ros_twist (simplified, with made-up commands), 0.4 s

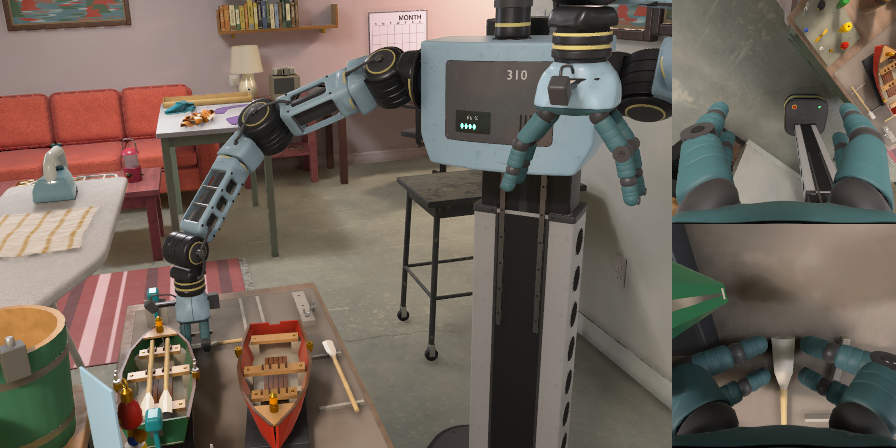R 398 -514 3, 0 0 -100, -71 -71 0, 27, tips 19 -22 109, 19 22 109, -19 22 109, -19 -22 109. L 509 226 470, 0 0 -100, 0 -100 0, 112, tips 19 66 131, 19 -66 131, -19 -66 131, -19 66 131. Base. Camera 1258 401 678, -79 -52 -32, -54 84 -4

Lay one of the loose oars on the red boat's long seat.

right_twist: {linear: {x: 0.001, y: 0.001, z: -0.001}, angular: {x: 0.00, y: 0.00, z: 0.00}}
right_gripper: {position: 0.014}
right_thumb: {thumb_x: 0.000, thumb_y: 0.020, thumb_z: -0.001}
right_index: {index_x: 0.000, index_y: -0.020, index_z: 0.000}
right_middle: {middle_x: 0.000, middle_y: -0.020, middle_z: 0.000}
right_ring: {ring_x: 0.000, ring_y: 0.019, ring_z: 0.000}
left_twist: {linear: {x: 0.000, y: 0.000, z: 0.000}, angular: {x: 0.00, y: 0.00, z: 0.00}}
left_gripper: {position: 0.112}
left_thumb: {thumb_x: 0.000, thumb_y: 0.000, thumb_z: 0.000}
left_index: {index_x: 0.000, index_y: 0.000, index_z: 0.000}
left_middle: {middle_x: 0.000, middle_y: 0.000, middle_z: 0.000}
left_ring: {ring_x: 0.000, ring_y: 0.000, ring_z: 0.000}
cmd_vel: {linear: {x: 0.000, y: 0.000}, angular: {z: 0.000}}
